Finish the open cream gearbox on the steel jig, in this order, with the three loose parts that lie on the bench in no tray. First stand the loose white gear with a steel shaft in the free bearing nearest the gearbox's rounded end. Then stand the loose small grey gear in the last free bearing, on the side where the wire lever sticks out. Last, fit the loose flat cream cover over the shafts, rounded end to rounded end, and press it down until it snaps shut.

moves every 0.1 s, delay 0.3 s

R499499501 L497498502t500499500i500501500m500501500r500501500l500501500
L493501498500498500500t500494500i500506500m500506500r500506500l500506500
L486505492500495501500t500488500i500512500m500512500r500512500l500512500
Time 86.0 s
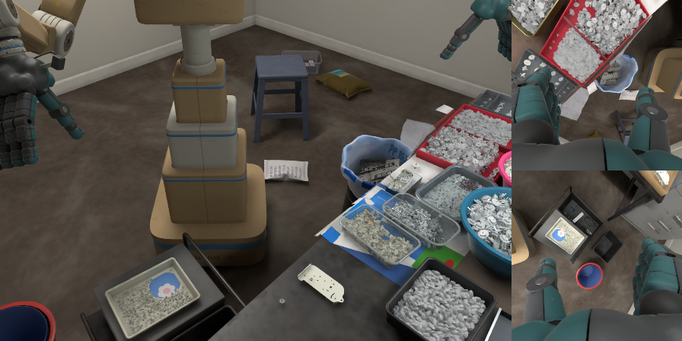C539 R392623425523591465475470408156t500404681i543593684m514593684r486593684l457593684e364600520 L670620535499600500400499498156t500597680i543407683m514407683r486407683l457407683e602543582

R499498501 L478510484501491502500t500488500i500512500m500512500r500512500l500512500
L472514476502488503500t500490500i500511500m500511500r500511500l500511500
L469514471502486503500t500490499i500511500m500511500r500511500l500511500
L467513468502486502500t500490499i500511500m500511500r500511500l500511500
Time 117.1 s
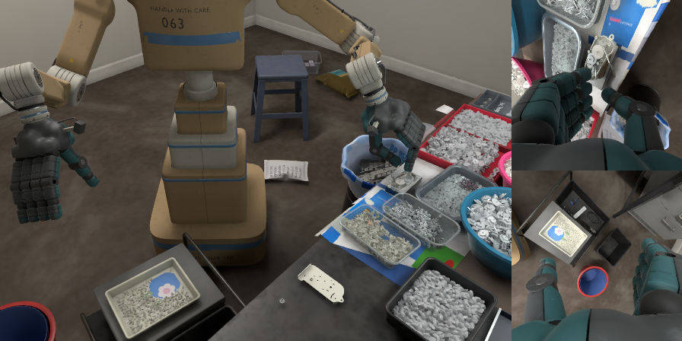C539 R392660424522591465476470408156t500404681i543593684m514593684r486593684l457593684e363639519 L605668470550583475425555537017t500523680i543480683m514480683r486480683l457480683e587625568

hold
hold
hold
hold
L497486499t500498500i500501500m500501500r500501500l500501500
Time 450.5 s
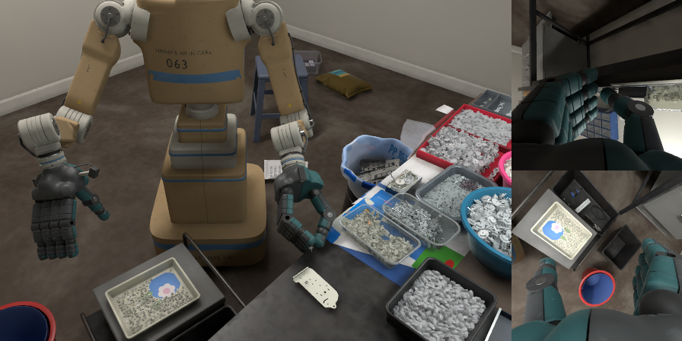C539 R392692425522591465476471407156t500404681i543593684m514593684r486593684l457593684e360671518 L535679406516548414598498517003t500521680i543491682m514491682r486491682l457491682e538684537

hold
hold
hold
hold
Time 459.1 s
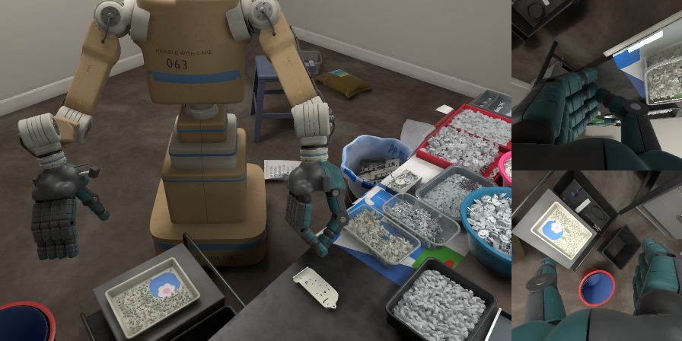C539 R392692425522591465476471407156t500404681i543593684m514593684r486593684l457593684e360671518 L540672399508586450598501517000t500509678i543491682m514491682r486491682l457491682e545655504

L503499497505499501500
L502498498504500501500
L502498500503500501500
L501498500
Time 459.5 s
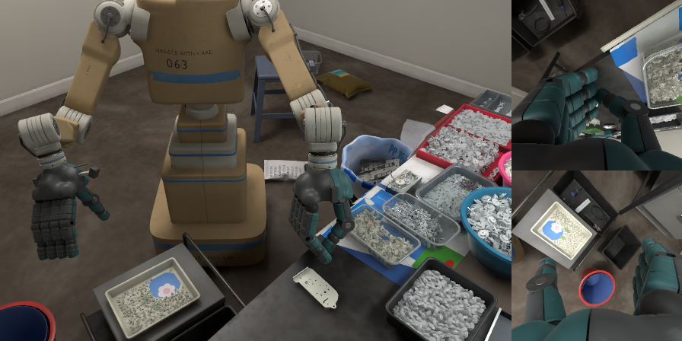C539 R392692425522591465476471407156t500404681i543593684m514593684r486593684l457593684e360671518 L542672396505592461598503518000t500509678i543491682m514491682r486491682l457491682e543646498

hold
hold
hold
hold
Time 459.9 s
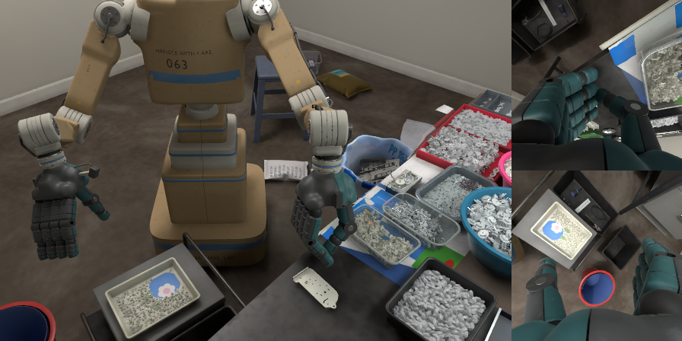C539 R392692425522591465476471407156t500404681i543593684m514593684r486593684l457593684e360671518 L542672395503594466598503518000t500509678i543491682m514491682r486491682l457491682e542642495

hold
L500498502
hold
L500498502
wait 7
L500498502499500500500
L500497502498500500500
L501495502496500500500
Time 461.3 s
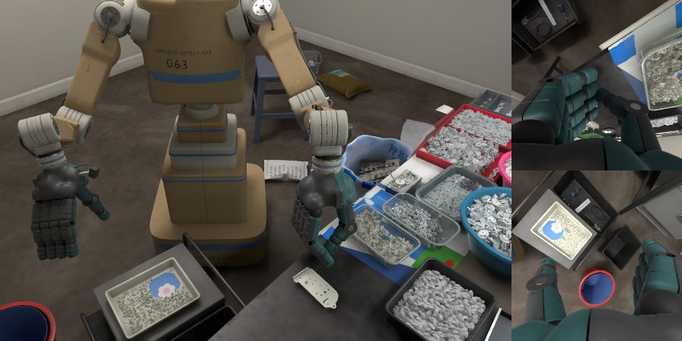C539 R392692425522591465476471407156t500404681i543593684m514593684r486593684l457593684e360671518 L542672395503594466598503518000t500509678i543491682m514491682r486491682l457491682e542642495

L502493502494499500500
L503492503492499501500
L504491503491499501500
L504490504489499500500
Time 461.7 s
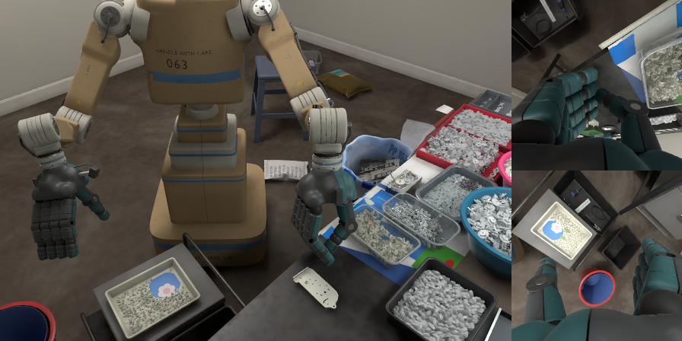C539 R392692425523591465476471407156t500404681i543593684m514593684r486593684l457593684e360671518 L543671395504592462598504519000t500509678i543491682m514491682r486491682l457491682e544644497

L504491503487499500500
L504493503487499501500
L504493503488499501500
L504493503488499500500
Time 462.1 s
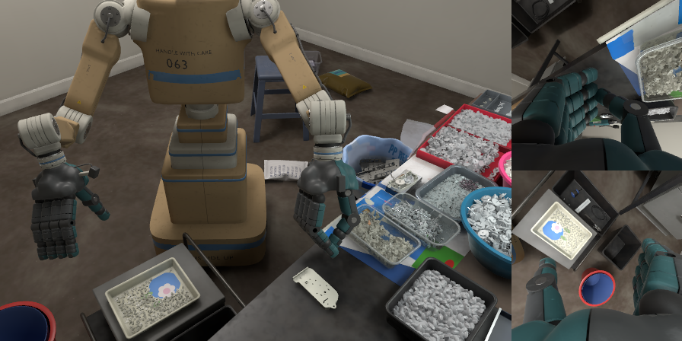C539 R392692425523591465476471407156t500404681i543593684m514593684r486593684l457593684e360671518 L544668396504585448598507519000t500509678i543491682m514491682r486491682l457491682e549649503

L503494503487499500500
L503495503487499501500
L503496503487499501500
L502496503488500500500
